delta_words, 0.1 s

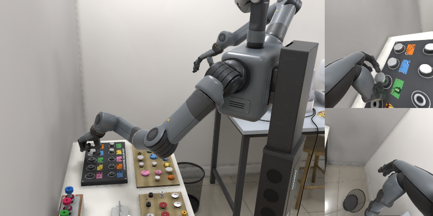R 242 511 1815, 0 100 0, -84 0 54, 96, tips 17 -13 122, 29 106 123, 6 107 125, -18 107 121. L -310 770 1338, 0 100 0, 88 0 -48, 14, tips 17 -25 108, 26 -66 109, 6 -45 63, -14 -43 57. Base. Camera 818, 1 37 93, 100 -2 0

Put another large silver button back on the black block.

L down 5 close 14t502487495i499512494m500500500r500500500 B500500500
